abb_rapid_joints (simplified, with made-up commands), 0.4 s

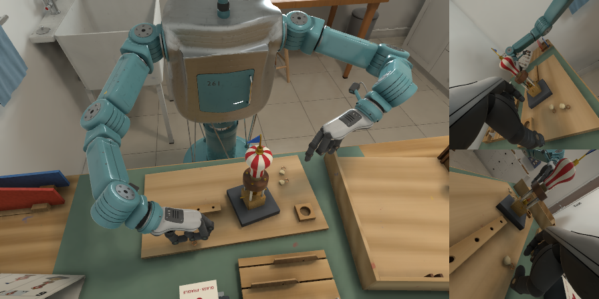R joints 90 27 -59 51 104 -76 -77, 681 -162 41, 17 13 -98, 0 99 14, 13, tips 17 27 107, 18 67 108, 6 44 74. L joints 87 60 -58 104 110 -62 -32, 543 189 133, 9 -24 -97, -33 91 -26, 50, tips 15 -2 125, 15 -91 126, 6 -44 74. Torso joints 159. Base. Camera 942 -124 668, -64 10 -76, 16 99 -1
T_ROB_R: MoveAbsJ [89.7,26.6,-58.7,50.7,103.7,-76.0,-76.7], v10, fine, tool0;
T_ROB_R: g_MoveTo 13.4;
T_ROB_R: Set_thumb [17.3,27.0,106.9];
T_ROB_R: Set_index [17.7,67.1,107.7];
T_ROB_R: Set_middle [6.5,43.7,74.2];
T_ROB_L: MoveAbsJ [87.4,59.8,-58.1,104.0,110.4,-62.0,-31.9], v10, fine, tool0;
T_ROB_L: g_MoveTo 50.0;
T_ROB_L: Set_thumb [15.0,-2.3,124.6];
T_ROB_L: Set_index [15.2,-90.9,125.6];
T_ROB_L: Set_middle [6.4,-43.8,73.8];
Set_torso [159.3];
Set_base [0.0,0.0,0.0];

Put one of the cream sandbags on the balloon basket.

T_ROB_R: MoveAbsJ [89.4,26.0,-58.5,49.2,103.9,-76.6,-78.9], v20, fine, tool0;
T_ROB_R: g_MoveTo 13.5;
T_ROB_R: Set_thumb [17.3,26.9,106.9];
T_ROB_R: Set_index [17.7,67.2,107.8];
T_ROB_R: Set_middle [6.5,43.7,74.3];
T_ROB_L: g_MoveTo 49.8;
T_ROB_L: Set_thumb [15.1,-2.6,124.7];
T_ROB_L: Set_index [15.3,-91.0,125.6];
T_ROB_L: Set_middle [6.4,-43.5,73.3];
Set_base [0.0,0.1,0.0];
